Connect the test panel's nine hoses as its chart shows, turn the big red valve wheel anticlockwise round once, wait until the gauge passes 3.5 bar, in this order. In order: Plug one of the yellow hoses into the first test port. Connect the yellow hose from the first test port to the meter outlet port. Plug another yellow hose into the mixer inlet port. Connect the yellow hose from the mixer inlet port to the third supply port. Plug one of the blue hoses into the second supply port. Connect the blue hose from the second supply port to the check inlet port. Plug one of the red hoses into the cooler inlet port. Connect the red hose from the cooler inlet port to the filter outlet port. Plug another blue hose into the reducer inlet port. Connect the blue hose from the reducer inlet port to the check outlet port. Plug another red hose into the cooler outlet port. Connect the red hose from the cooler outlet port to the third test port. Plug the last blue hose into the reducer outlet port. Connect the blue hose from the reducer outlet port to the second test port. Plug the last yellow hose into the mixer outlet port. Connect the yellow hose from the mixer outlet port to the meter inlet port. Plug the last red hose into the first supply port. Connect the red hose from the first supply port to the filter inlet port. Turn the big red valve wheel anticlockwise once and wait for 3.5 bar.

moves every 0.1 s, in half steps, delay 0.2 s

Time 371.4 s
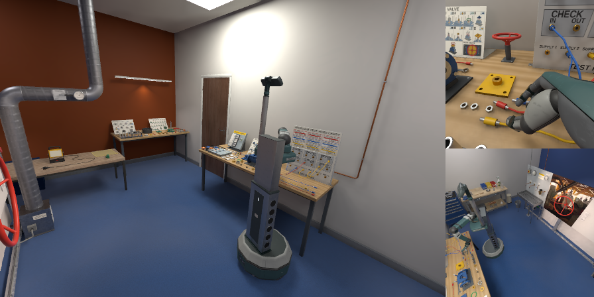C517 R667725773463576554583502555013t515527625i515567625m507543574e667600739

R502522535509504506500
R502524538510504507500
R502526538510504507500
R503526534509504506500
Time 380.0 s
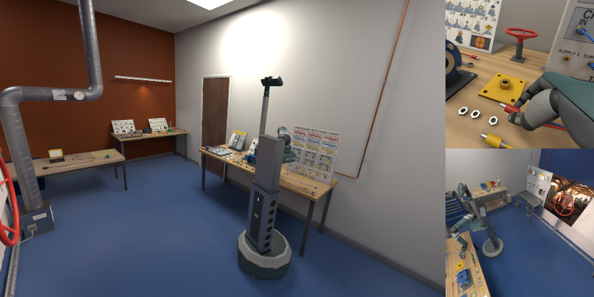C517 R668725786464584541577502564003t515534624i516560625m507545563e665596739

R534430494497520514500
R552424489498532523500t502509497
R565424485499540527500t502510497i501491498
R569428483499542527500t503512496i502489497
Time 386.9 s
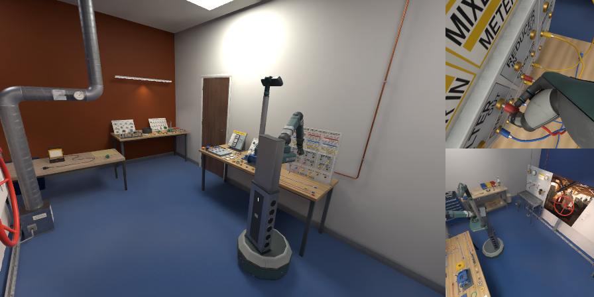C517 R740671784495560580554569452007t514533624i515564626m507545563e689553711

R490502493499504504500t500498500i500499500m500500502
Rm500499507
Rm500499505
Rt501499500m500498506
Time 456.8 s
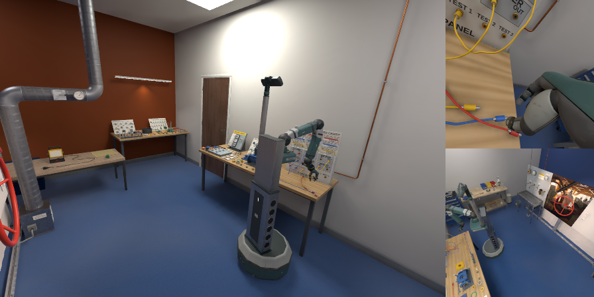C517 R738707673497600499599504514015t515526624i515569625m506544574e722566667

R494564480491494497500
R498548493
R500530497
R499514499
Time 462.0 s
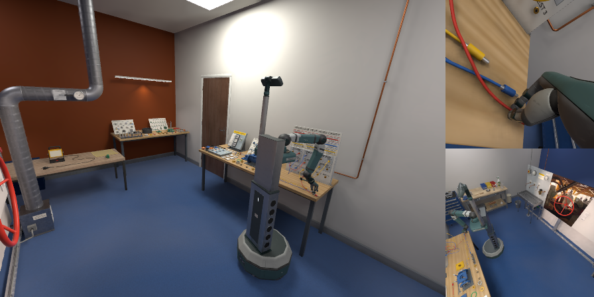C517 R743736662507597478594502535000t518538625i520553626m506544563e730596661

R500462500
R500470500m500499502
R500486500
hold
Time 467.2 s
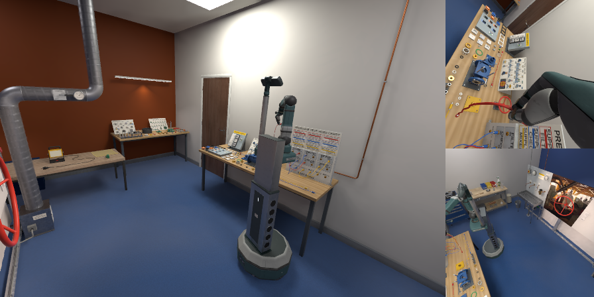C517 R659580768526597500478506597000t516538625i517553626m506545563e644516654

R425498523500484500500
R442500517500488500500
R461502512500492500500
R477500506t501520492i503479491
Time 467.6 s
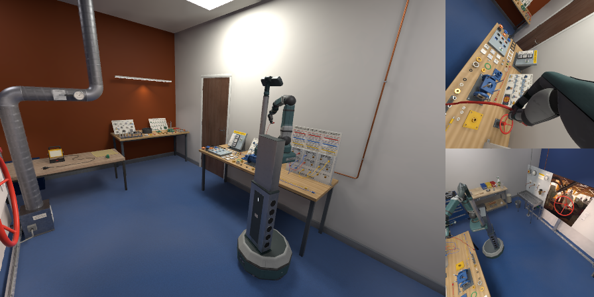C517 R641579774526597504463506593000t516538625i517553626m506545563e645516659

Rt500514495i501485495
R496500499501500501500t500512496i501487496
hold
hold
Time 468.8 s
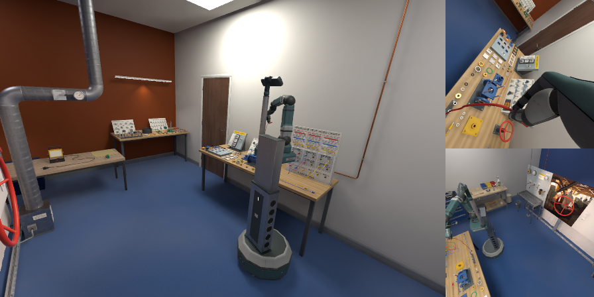C517 R638580776525597504461506592000t515538625i516554626m506545563e644516660

R503500500 B495500439
B494500432
R501498499 B494500428
B494500428
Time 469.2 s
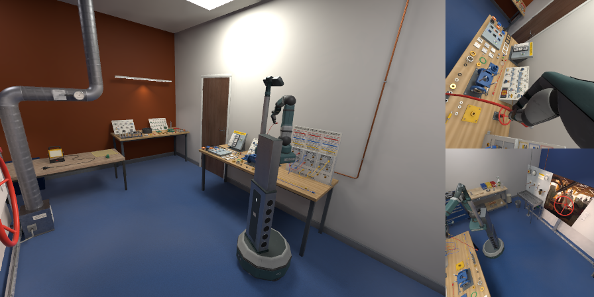C517 R655580773526597501475506597000t515538625i516554626m506545563e644516658

B494500431
B495500437
B496500445
R500500500 B496500457
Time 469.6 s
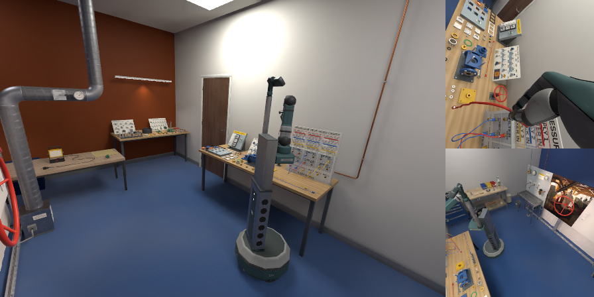C517 R678580764525597495496506600000t515538625i516554626m506545563e643516654

B497500470
R497500500 B499500485
R497500500
hold
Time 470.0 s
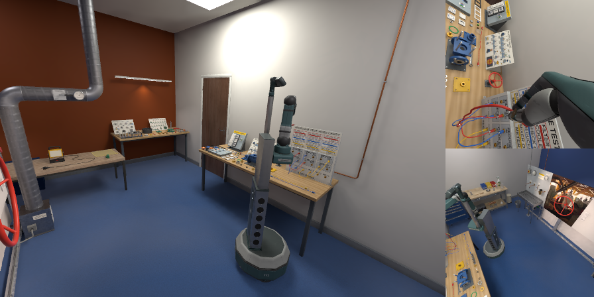C517 R692580756524597492510506599000t515538625i516554626m506545563e642516652

hold
B500500500
hold
hold
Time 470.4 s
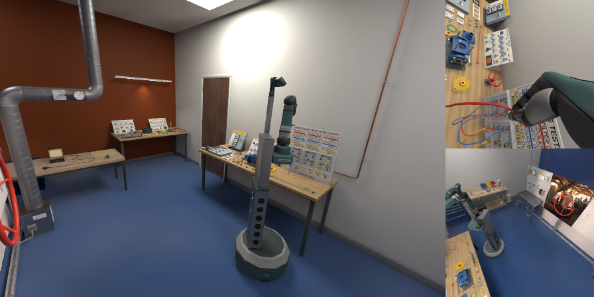C517 R693580755524597492510506599000t515538625i516554626m506545563e642516651

hold
hold
hold
hold
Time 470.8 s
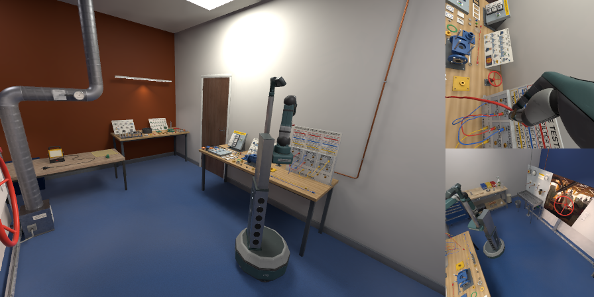C517 R693580755524597492510506599000t515538625i516554626m506545563e642516651

hold
hold
hold
hold
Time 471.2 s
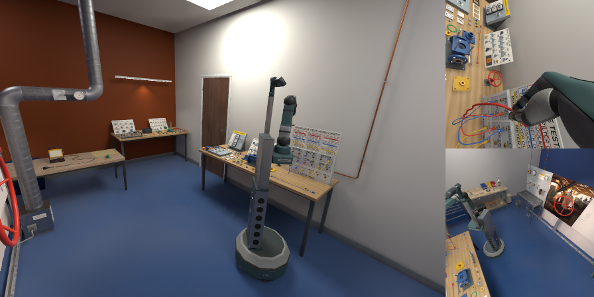C517 R693580755524597492510506599000t515538625i516554626m506545563e642516651

hold
hold
hold
hold
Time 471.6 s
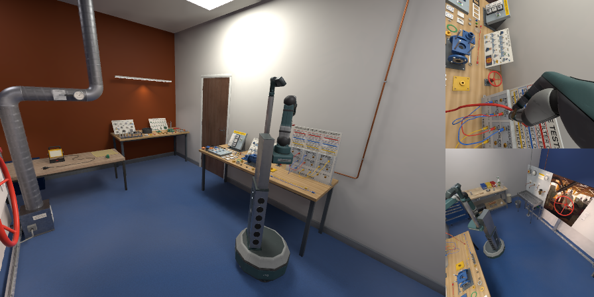C517 R693580755524597492510506599000t515538625i516554626m506545563e642516651

hold
hold
hold
hold
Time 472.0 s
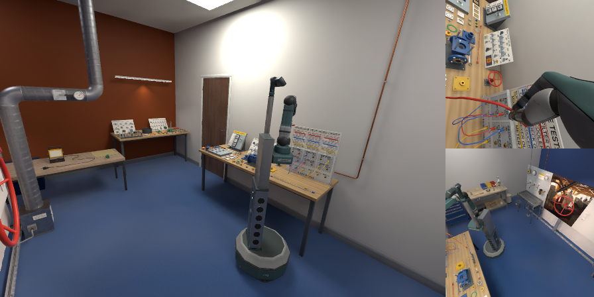C517 R693580755524597492510506599000t515538625i516554626m506545563e642516651

hold
hold
hold
hold
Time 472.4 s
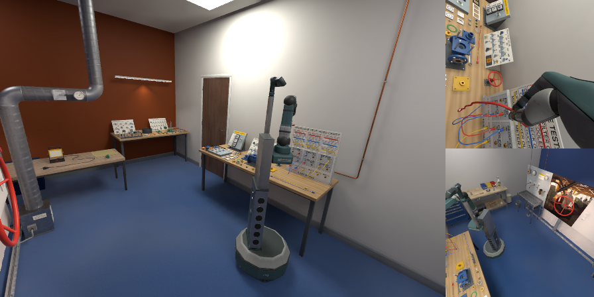C517 R693580755524597492510506599000t515538625i516554626m506545563e642516651

hold
hold
hold
hold
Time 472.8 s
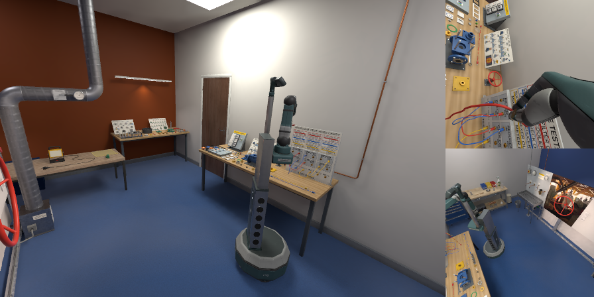C517 R693580755524597492510506599000t515538625i516554626m506545563e642516651

hold
hold
hold
hold
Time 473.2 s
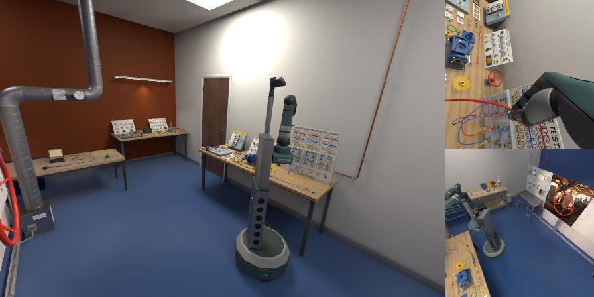C517 R693580755524597492510506599000t515538625i516554626m506545563e642516651

hold
hold
hold
hold
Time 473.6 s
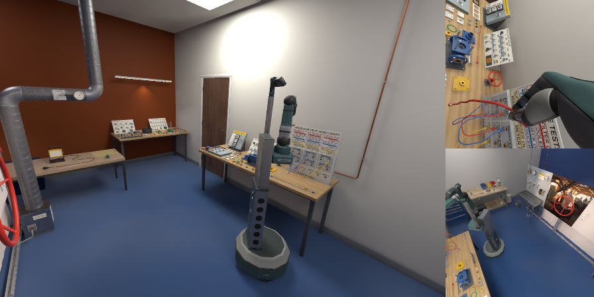C517 R693580755524597492510506599000t515538625i516554626m506545563e642516651

hold
hold
hold
hold
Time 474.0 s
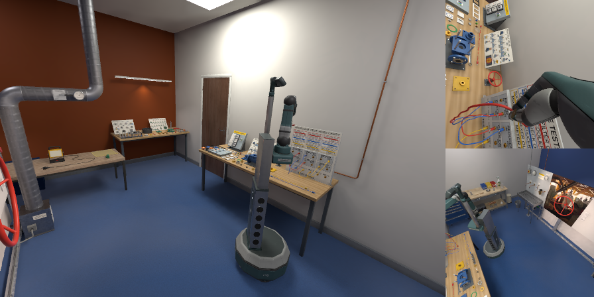C517 R693580755524597492510506599000t515538625i516554626m506545563e642516651

hold
hold
hold
hold
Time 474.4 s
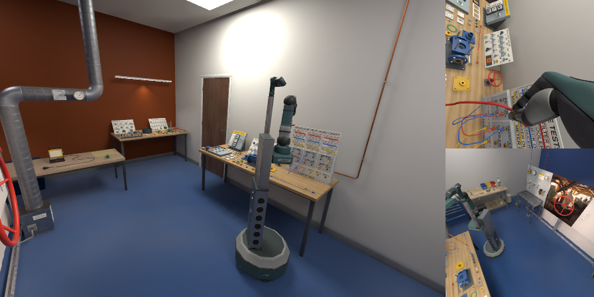C517 R693580755524597492510506599000t515538625i516554626m506545563e642516651

hold
hold
hold
hold
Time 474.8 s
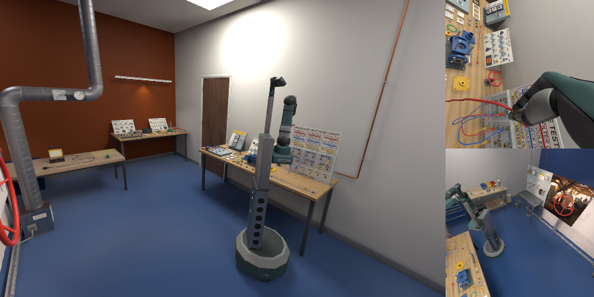C517 R693580755524597492510506599000t515538625i516554626m506545563e642516651

hold
hold
hold
hold
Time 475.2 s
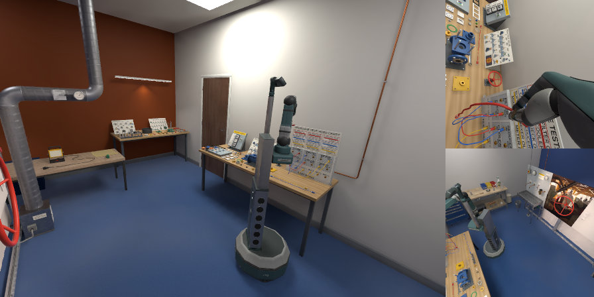C517 R693580755524597492510506599000t515538625i516554626m506545563e642516651

hold
hold
hold
hold
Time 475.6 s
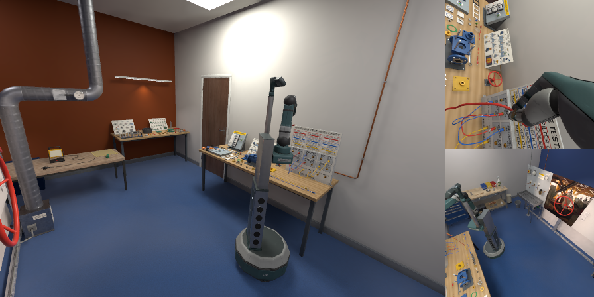C517 R693580755524597492510506599000t515538625i516554626m506545563e642516651

hold
hold
hold
hold
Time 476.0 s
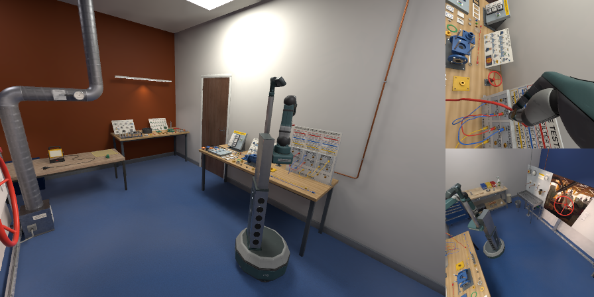C517 R693580755524597492510506599000t515538625i516554626m506545563e642516651

hold
hold
hold
hold
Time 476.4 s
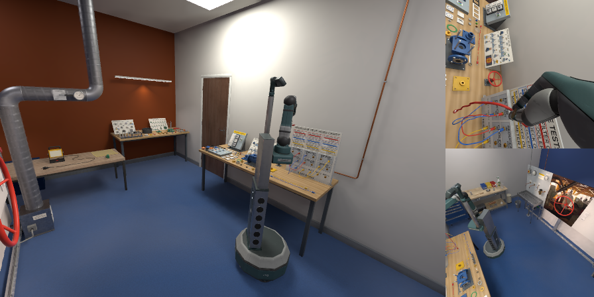C517 R693580755524597492510506599000t515538625i516554626m506545563e642516651

hold
hold
hold
hold
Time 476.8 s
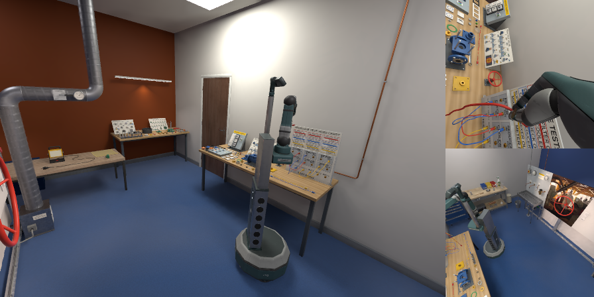C517 R693580755524597492510506599000t515538625i516554626m506545563e642516651

hold
hold
hold
hold
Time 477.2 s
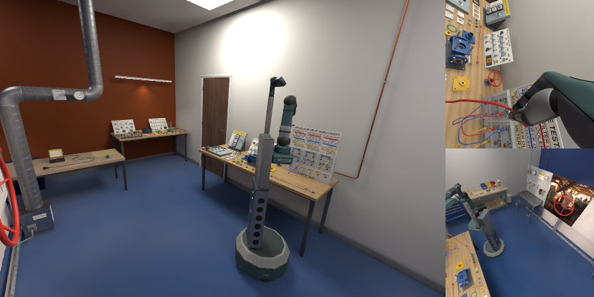C517 R693580755524597492510506599000t515538625i516554626m506545563e642516651

hold
hold
hold
hold
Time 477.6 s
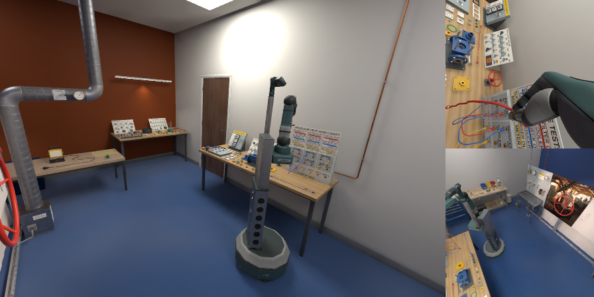C517 R693580755524597492510506599000t515538625i516554626m506545563e642516651

hold
hold
hold
hold
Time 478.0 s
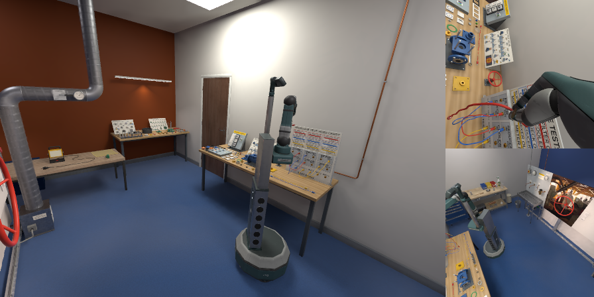C517 R693580755524597492510506599000t515539625i516554626m506545563e642516651

hold
hold
hold
hold
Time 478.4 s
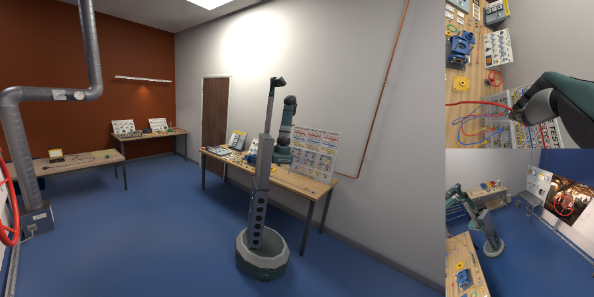C517 R693580755524597492510506599000t515539625i516554626m506545563e642516651

hold
hold
hold
hold
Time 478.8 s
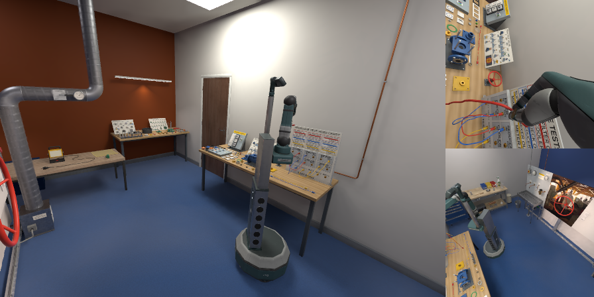C517 R693580755524597492510506599000t515539625i516554626m506545563e642516651

hold
hold
hold
hold
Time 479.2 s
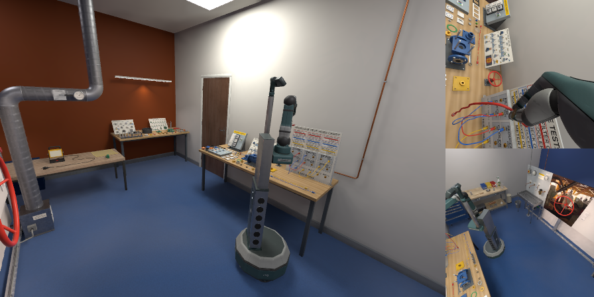C517 R693580755524597492510506599000t515539625i516554626m506545563e642516651

hold
hold
hold
hold
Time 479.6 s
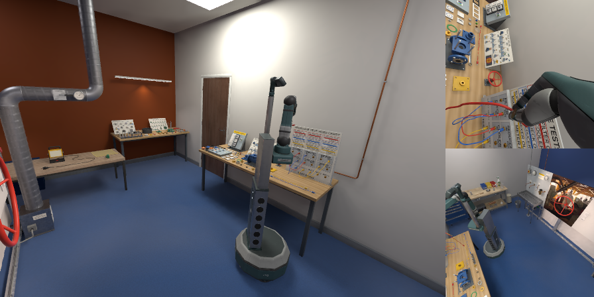C517 R693580755524597492510506599000t515539625i516554626m506545563e642516651

hold
hold
hold
hold
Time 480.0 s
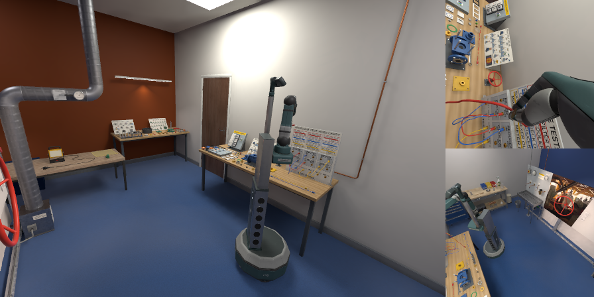C517 R693580755524597492510506599000t515539625i516554626m506545563e642516651

hold
hold
hold
hold
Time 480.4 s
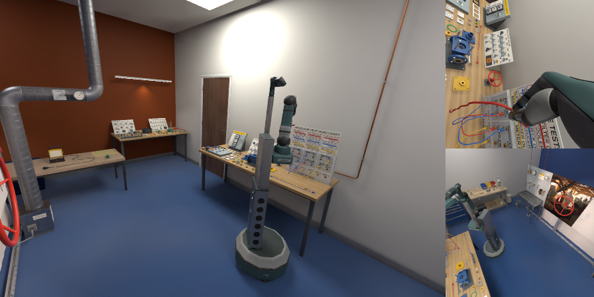C517 R693580755524597492510506599000t515539625i516554626m506545563e642516651

hold
hold
hold
hold
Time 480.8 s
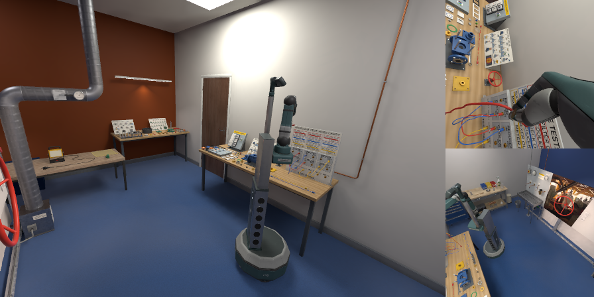C517 R693580755524597492510506599000t515539625i516554626m506545563e642516651

hold
hold
hold
hold
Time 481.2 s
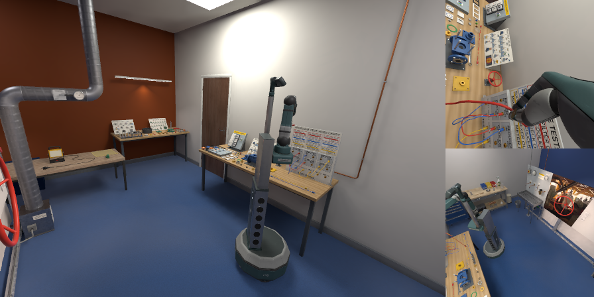C517 R693580755524597492510506599000t515539625i516554626m506545563e642516651

hold
hold
hold
hold
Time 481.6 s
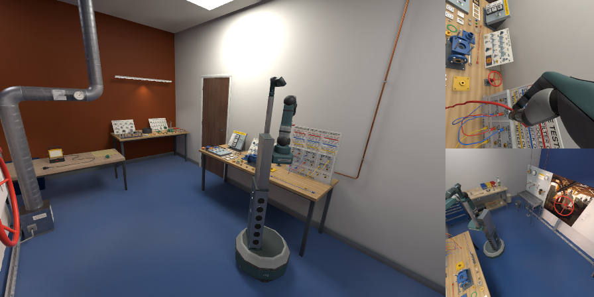C517 R693580755524597492510506599000t515539625i516554626m506545563e642516651

hold
hold
hold
hold
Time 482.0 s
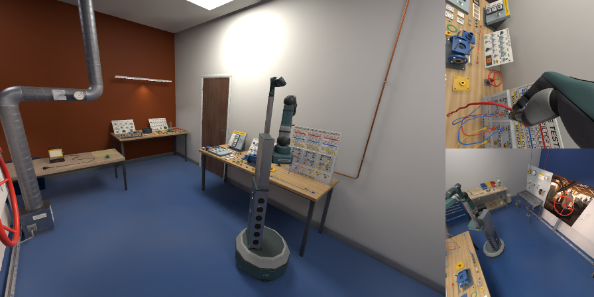C517 R693580755524597492510506599000t515539625i516554626m506545563e642516651

hold
hold
hold
hold
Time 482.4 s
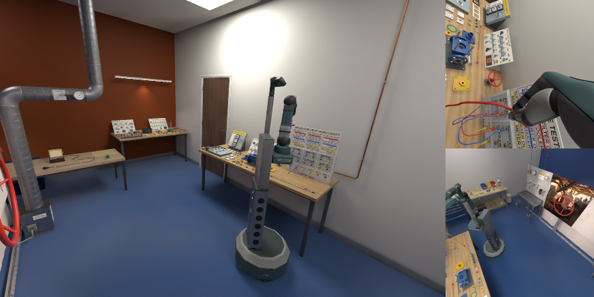C517 R693580755524597492510506599000t515539625i516554626m506545563e642516651

hold
hold
hold
hold
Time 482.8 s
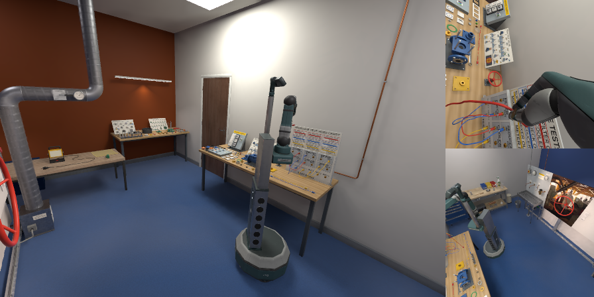C517 R693580755524597492510506599000t515539625i516554626m506545563e642516651

hold
hold
hold
hold
